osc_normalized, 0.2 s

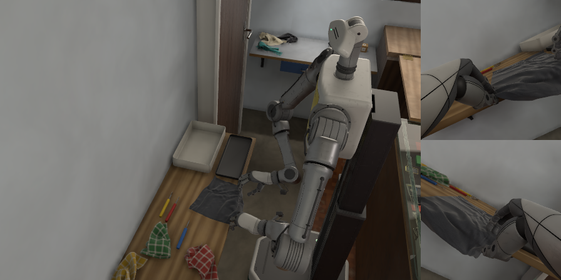R 346 39 14, 49 17 -85, 87 0 50, 34, tips 15 26 134, 25 76 135, 7 76 135, -11 76 131. L 345 234 15, 49 -24 -84, -87 0 -50, 0, tips 17 -44 135, 22 -57 136, 8 -52 136, -11 -51 132. Base. Camera 178 1222 1371, 21 -72 -66, -96 -29 1

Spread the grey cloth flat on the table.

[-0.026, -0.008, 0.021, 0.000, 0.000, 0.000, 0.34, 0.000, 0.000, 0.000, 0.000, 0.000, 0.000, 0.000, 0.000, 0.000, 0.000, 0.000, 0.000, 0.000, 0.000, 0.000, 0.000, 0.000, 0.000, 1.00, 0.000, 0.000, 0.000, 0.000, 0.000, 0.000, 0.000, 0.000, 0.000, 0.000, 0.000, 0.000, 0.000, 0.000, 0.000]
